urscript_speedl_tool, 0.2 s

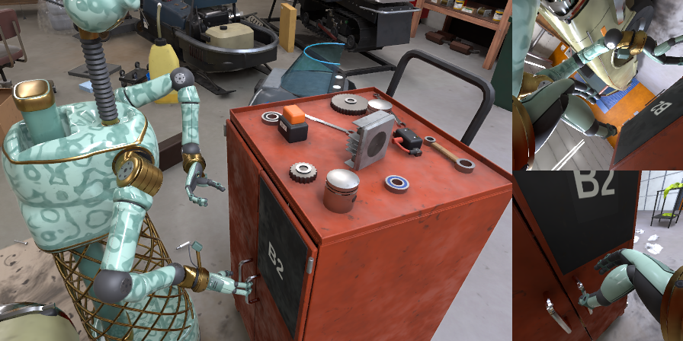R -31 869 656, 47 61 63, 80 0 -60, 54, tips 13 6 105, 18 73 106, 3 73 105. L -104 632 746, 80 3 -60, 60 -1 80, 56, tips 13 -5 105, 18 -74 106, 4 -73 105. Camera 1502, 1 59 81, 100 -2 0

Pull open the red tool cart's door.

speedl(in_tool([-0.068, -0.003, 0.056, 0.00, 0.00, 0.00]), a=5) # right
rq_move(83) # right
set_thumb([0.000, 0.000, 0.000]) # right
set_index([0.000, 0.000, 0.000]) # right
set_middle([0.000, 0.000, 0.000]) # right
speedl(in_tool([0.087, -0.005, 0.001, 0.00, 0.00, 0.00]), a=5) # left
rq_move(77) # left
set_thumb([0.000, 0.000, 0.000]) # left
set_index([0.000, 0.000, 0.000]) # left
set_middle([0.000, 0.000, 0.000]) # left
